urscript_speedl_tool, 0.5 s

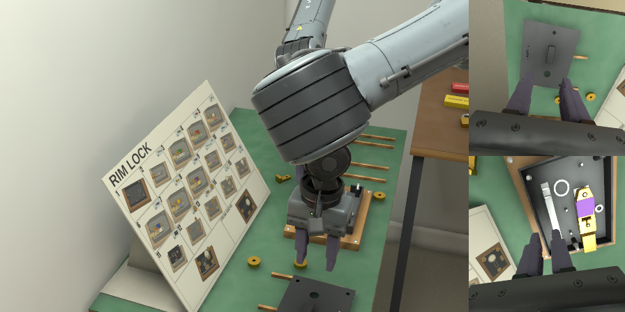R 142 743 1098, 0 100 -1, 91 0 -40, 17. L 126 694 813, 0 100 0, -93 0 38, 40. Base. Camera 826, -1 52 86, 100 2 0

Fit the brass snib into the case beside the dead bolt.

speedl(in_tool([0.168, -0.185, 0.004, 0.01, 0.01, 0.99]), a=5) # right
rq_move(157) # right
speedl(in_tool([0.000, 0.000, 0.000, 0.00, 0.00, 0.00]), a=5) # left
rq_move(147) # left
set_base([0.000, 0.000, 0.000])
